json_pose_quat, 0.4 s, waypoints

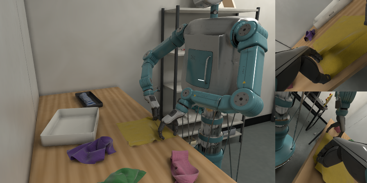R 315 -132 16, 0 0 -100, 8 100 0, 0, tips 16 44 122, 19 56 125, 4 53 123. L 344 80 15, 0 0 -100, -100 0 0, 58, tips 15 -11 124, 21 -85 125, 4 -84 125. Base. Camera 849 914 532, -36 -89 -29, -92 38 -2
{"right": {"position": [0.315, -0.132, 0.016], "rotation": [0.002, 0.038, 0.999, 0.000], "gripper": 0.000, "thumb": [0.016, 0.044, 0.122], "index": [0.019, 0.056, 0.125], "middle": [0.004, 0.053, 0.123]}, "left": {"position": [0.344, 0.080, 0.015], "rotation": [0.000, 0.707, -0.707, 0.002], "gripper": 0.058, "thumb": [0.015, -0.011, 0.124], "index": [0.021, -0.085, 0.125], "middle": [0.004, -0.084, 0.125]}, "base": [0.000, 0.000, 0.000]}

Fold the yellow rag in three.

{"right": {"position": [0.313, -0.131, 0.014], "rotation": [0.001, 0.038, 0.999, -0.001], "thumb": [0.018, 0.062, 0.113], "index": [0.020, 0.040, 0.118], "middle": [0.004, 0.049, 0.122]}, "left": {"position": [0.341, 0.080, 0.012], "rotation": [0.002, 0.707, -0.707, 0.001], "gripper": 0.056, "thumb": [0.015, -0.012, 0.125], "index": [0.021, -0.083, 0.125], "middle": [0.004, -0.083, 0.125]}}
